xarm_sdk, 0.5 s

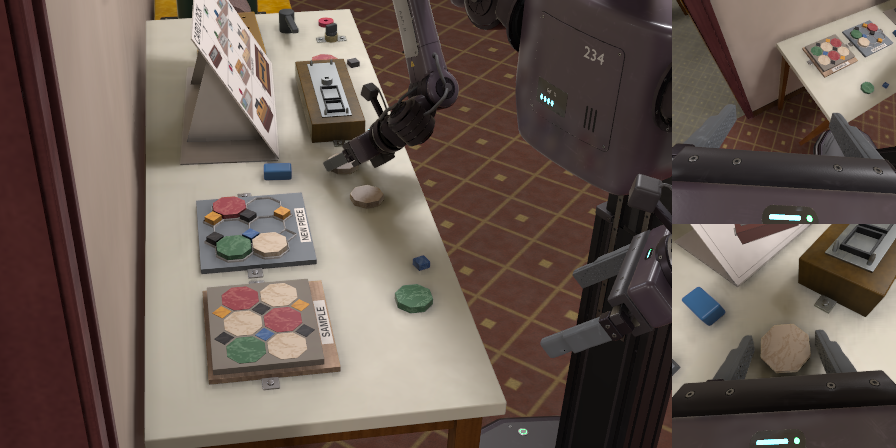R 174 -520 874, 20 -74 -65, -97 -26 0, 71. L 496 370 1249, 37 -64 -68, -86 -51 1, 110. Base. Camera 1148 917 1920, -46 -68 -57, -83 55 0
right.set_servo_cartesian([173.6, -519.6, 874.0, -179.9, -49.8, -74.9])
right.set_gripper_position(550)
left.set_servo_cartesian([495.5, 370.2, 1248.7, 178.9, -47.3, -58.2])
left.set_gripper_position(850)
base.move(0.0, 0.0, 0.0)

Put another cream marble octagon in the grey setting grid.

right.set_servo_cartesian([173.2, -519.6, 873.7, -179.6, -50.1, -75.2])
right.set_gripper_position(380)
left.set_servo_cartesian([495.5, 370.2, 1248.7, 178.8, -47.5, -58.2])
